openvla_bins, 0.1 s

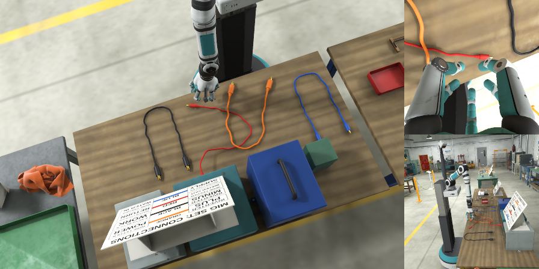R 7 -192 1534, -9 38 92, -57 -78 26, 54, tips 0 -35 146, 33 -11 147, 21 28 146, -20 28 147, -33 -10 147. Base. Camera 1490, -10 -32 -94

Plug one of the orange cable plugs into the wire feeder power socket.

131 127 127 128 125 114 87 128 128 128 128 128 128 128 128 128 128 128 128 128 128 128 128 128 128
